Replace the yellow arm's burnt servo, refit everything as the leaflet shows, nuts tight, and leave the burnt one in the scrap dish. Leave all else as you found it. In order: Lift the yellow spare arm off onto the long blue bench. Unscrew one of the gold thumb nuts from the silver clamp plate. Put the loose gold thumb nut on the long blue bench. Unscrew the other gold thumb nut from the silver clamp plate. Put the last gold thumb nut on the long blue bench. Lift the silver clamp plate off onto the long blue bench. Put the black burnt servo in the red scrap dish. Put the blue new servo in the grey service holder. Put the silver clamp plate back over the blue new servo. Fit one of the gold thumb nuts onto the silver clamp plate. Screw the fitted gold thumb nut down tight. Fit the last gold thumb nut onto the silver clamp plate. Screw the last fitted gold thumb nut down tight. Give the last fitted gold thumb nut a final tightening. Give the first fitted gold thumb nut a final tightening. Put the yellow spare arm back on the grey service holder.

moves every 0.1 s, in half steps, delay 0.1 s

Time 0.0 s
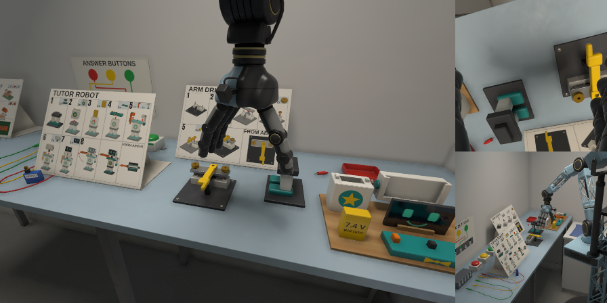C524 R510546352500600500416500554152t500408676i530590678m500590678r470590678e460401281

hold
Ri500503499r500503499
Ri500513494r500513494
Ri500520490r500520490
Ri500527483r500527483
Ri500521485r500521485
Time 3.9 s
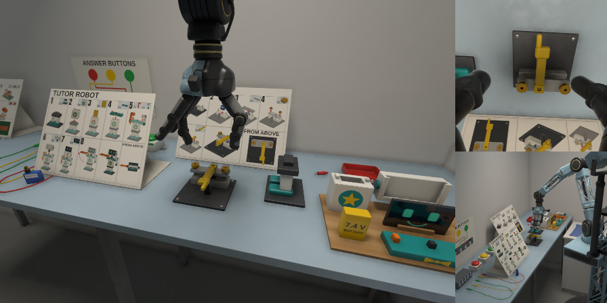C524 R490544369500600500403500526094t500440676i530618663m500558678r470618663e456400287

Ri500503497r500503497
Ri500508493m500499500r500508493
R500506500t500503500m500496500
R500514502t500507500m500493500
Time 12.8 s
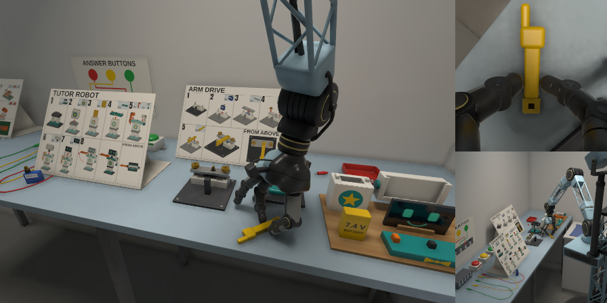C524 R525586344481598494458497591020t500478675i530597675m500522677r470598674e489427295

Rt500487501i500519488m500505500r500519488
Rt500490501i500514490m500502501r500513491
Ri500509493m500500501r500509493
Rt500495501
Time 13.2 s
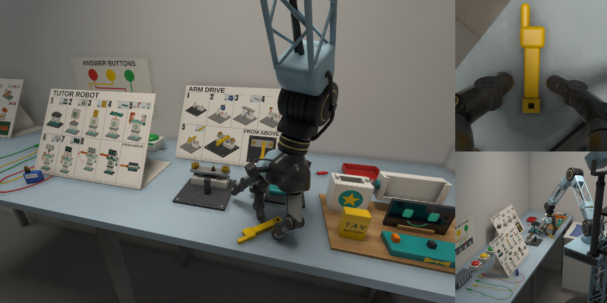C524 R525586344481598494458498591037t500468675i530618662m500528678r470620661e489427295

Ri500502498r500502498
Rt500497502
Rt500498502i500502498r500502498
R500492498t500499502i500503497
R500472498
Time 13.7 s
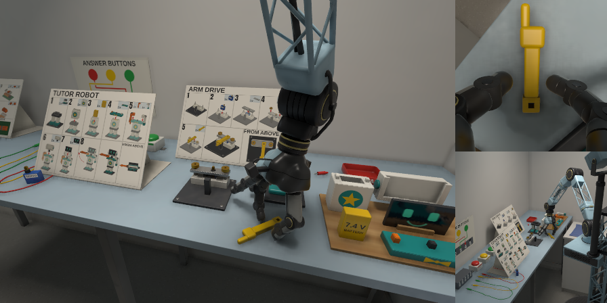C524 R525585344481598494458498591038t500466676i530622660m500528678r470622659e489427295

R500442500t500502500i500504496
R498414500500502500500t500504499
R484408514500514500500t500504499
R461420537502536498500
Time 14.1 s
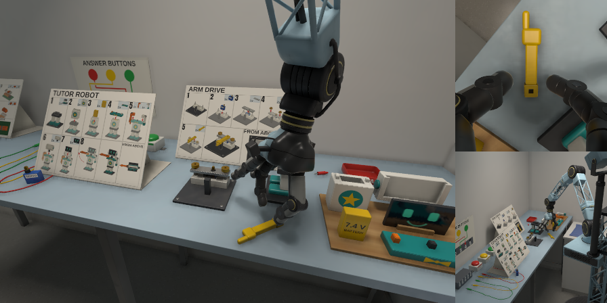C524 R525574344482598494458498591038t500467677i530622660m500528678r470623659e484421291

R439446561503558494500
R428472571503570492500
R423490575501572492500
R428498569501568494500
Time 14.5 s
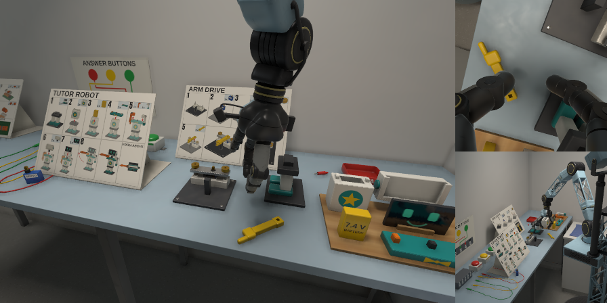C524 R512562357486599503502497600036t500469676i530622659m500528678r470623659e470411294

R433500564501564494500
R440498559499558494500
R444500555499552494500
R446500553499550494500
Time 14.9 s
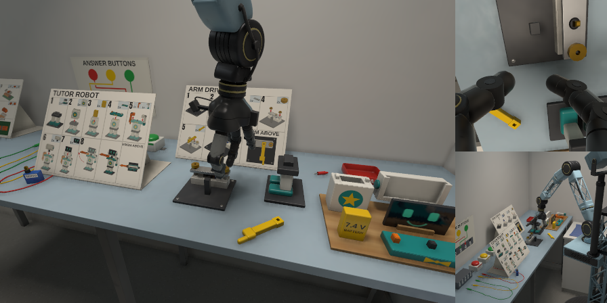C524 R498562371493599508546496589035t500469676i530622659m500528678r470623659e457407304

R447500551497550494500
R447498551497550494500
R449500552497548496500
R449504550497548496500
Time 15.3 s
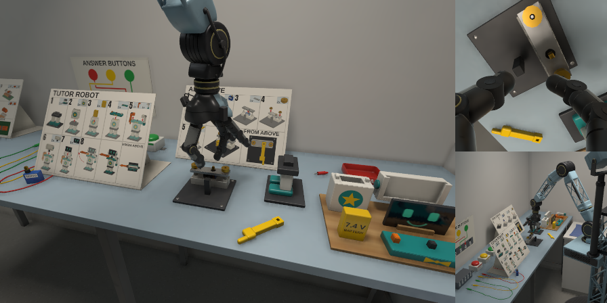C524 R489562381500600507572495569035t500469676i530622659m500528678r470623659e444406314

R449508552495548495500
R449512550495546495500
R465526534496532497500
R484542516498516500500
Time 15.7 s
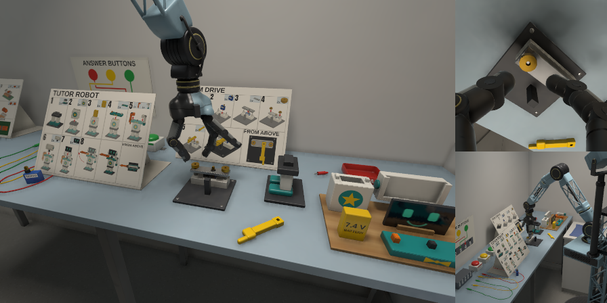C524 R477564392505600502593495537035t500469676i530622659m500528678r470623659e431408325

R499542506
R500534502
R500518500
R500506498
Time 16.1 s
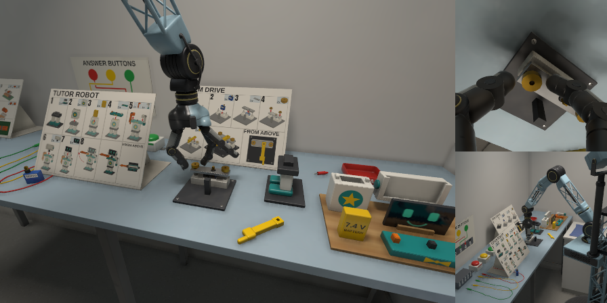C524 R476572394505600501594495533035t500469676i530622659m500528678r470623659e431413331

R500500498
hold
Rt500502500i500503497m500498500r500502498
Rt500506500m500495500
R502502498t500509500m500492500
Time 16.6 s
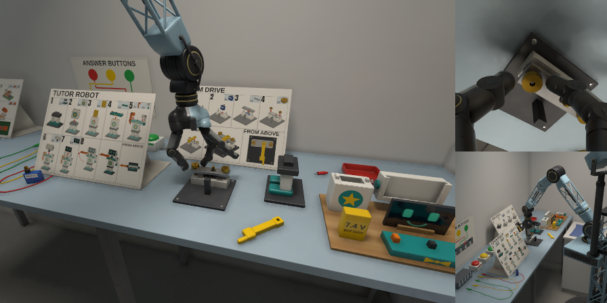C524 R476572393505600502594495533034t500470676i530622660m500527678r470622659e431413332

Rt500506500m500495500
Rt500506500m500495500
R500502500500500500500t500505498i500503497m500493498
Rt500517493i500500499m500474489r500499500
R500504500t500529486i500497502m500458477r500496503
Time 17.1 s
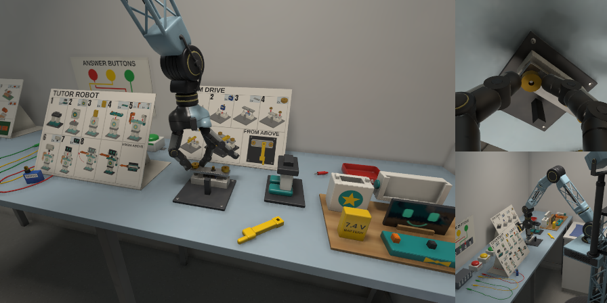C524 R476572393505600502594495533022t500477676i530621660m500522678r470622660e431413332

R500506500500496500500t500533483i500495504m500453471r500493505
R500504500500462500500i500495504m500453471r500495504
R500504500500424500500i500496503m500453472r500497502
R500504498500402500500i500497502r500499501
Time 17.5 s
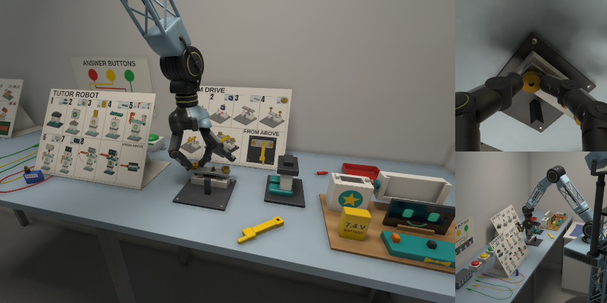C524 R476573393505600502590494543017t500479675i530612667m500519677r470611669e433413331

R500502500500396500500r500498501
R500502500500396502500i500498501r500497502
R500502500500396502500
R500502500500396500500i500497502r500496502
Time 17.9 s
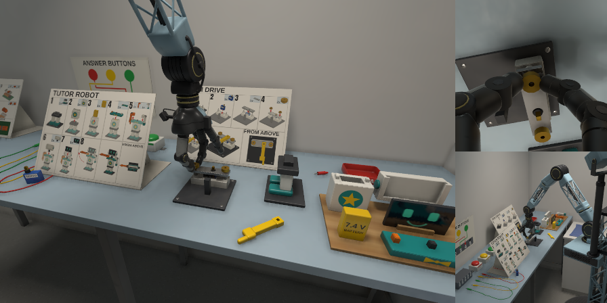C524 R476573393503600505538495592017t500479675i530608670m500519677r470608670e444413325

R500502500500398500500i500496503r500498501
R500502500500420502500r500498501
R496502499500460502500i500499500m500452471r500496502
Ri500503498m500451469
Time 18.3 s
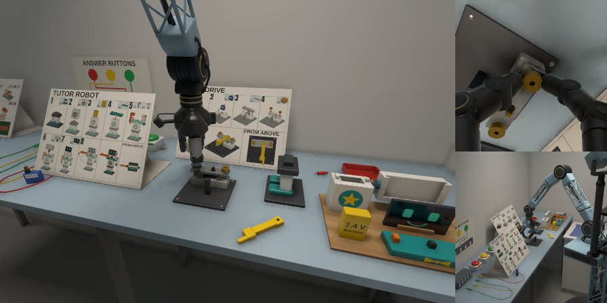C524 R476573393499600505471495595019t500479675i530605672m500521678r470605672e455414319

hold
Ri500505497r500496502
Rt500529486i500505496m500454473r500499500
Rt500516493i500505496m500472486r500510494
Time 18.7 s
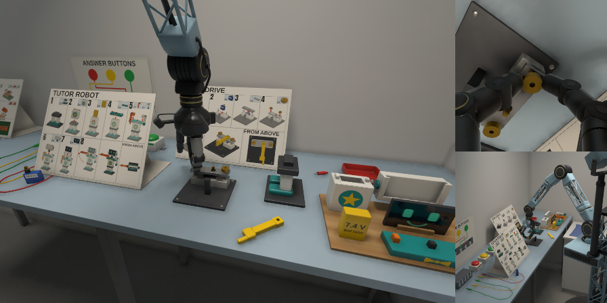C524 R476573393498600505467495594019t500479675i530606672m500522678r470601674e456415318

Rt500500499i500512491m500494497r500520487
Rt500495501m500503500r500522485
R500502502500496500500t500494501m500504500
Rt500495501i500507494m500504500r500507494
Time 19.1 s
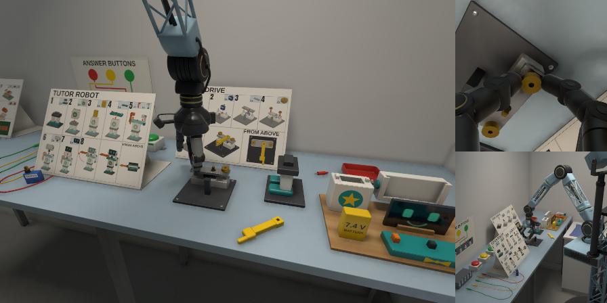C524 R476573393498600505467495594021t500477675i530612668m500521678r470617663e456415319

R502502500t500496501m500502500
Rt500497501i500504497
Rt500497501i500506495
R500500500i500505496
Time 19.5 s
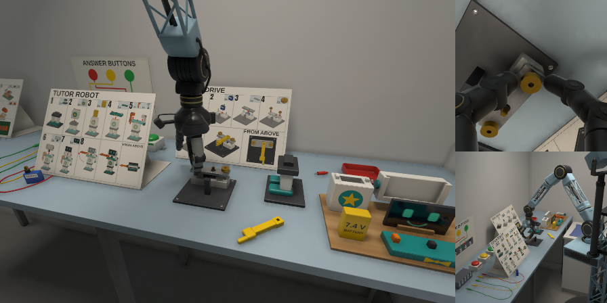C524 R476573393498600505466495594028t500473676i530614666m500525678r470624657e457415319

R500488500i500505496
R500468500t500499500i500505496
R500464500500522500500t500501500i500505496
R498480500500560500500t500502500i500505495
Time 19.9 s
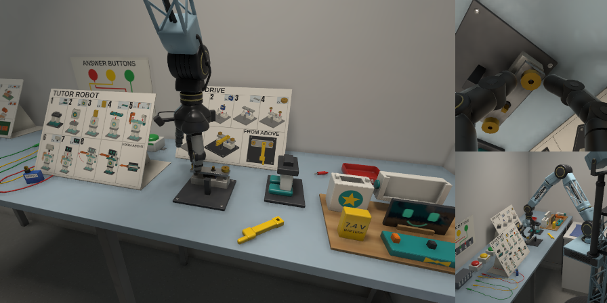C524 R476570393498600505465495594030t500471676i530619662m500525678r470624657e456413317

R496498499500588500500i500504496
R498500500500598500500i500504496
R500498500500598500500
R500500500500598500500
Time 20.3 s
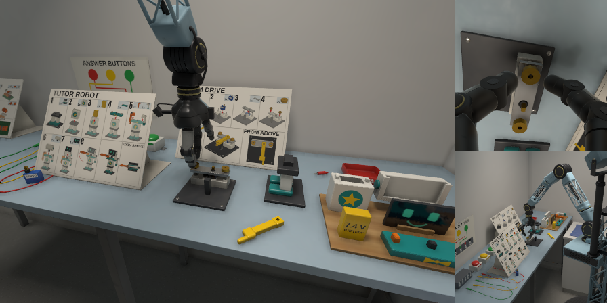C524 R476567393501600505521495598029t500473676i530620661m500525678r470624657e446411320

R498500502500598500500
R498500500500596500500
R498500500500596500500
R500500502498596500500
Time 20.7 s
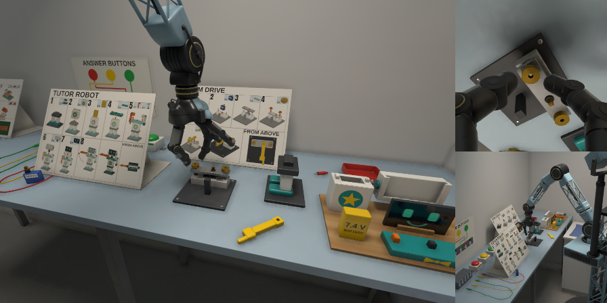C524 R476567393504600503581495558029t500473676i530621661m500525678r470624657e435410326

R500500502498598498500
R500500500500598498500
R500500500500600500500e460512527
R500500500500602500500
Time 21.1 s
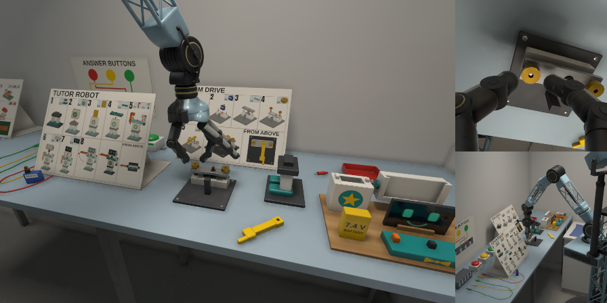C524 R476567393505600500599495489029t500473676i530621661m500525678r470624657e425412332

R500502502498602500500
R498500502498600500500
R500500500500600500500
R502500498500602500500
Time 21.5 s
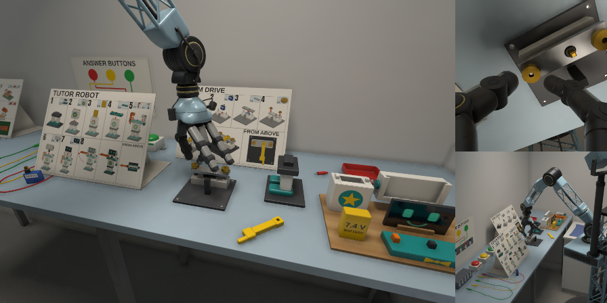C524 R476567393503600496564495423029t500473676i530621661m500525678r470624657e416416339

R500500500500602500500
R500502502498602500500
R502500500498602500500
R502500498500602500500
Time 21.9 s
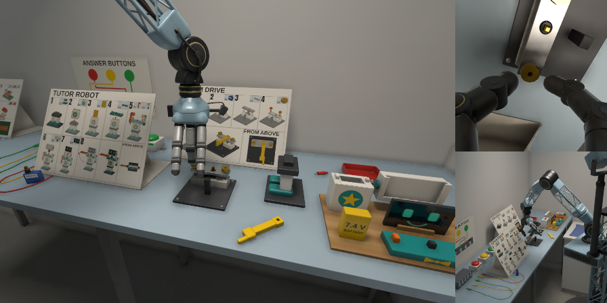C524 R476567393499600495493495400029t500473676i530621661m500525678r470624657e409420344

R500500498500602500500
R500502500500596500500
R500502502500562500500
R500500498500524500500
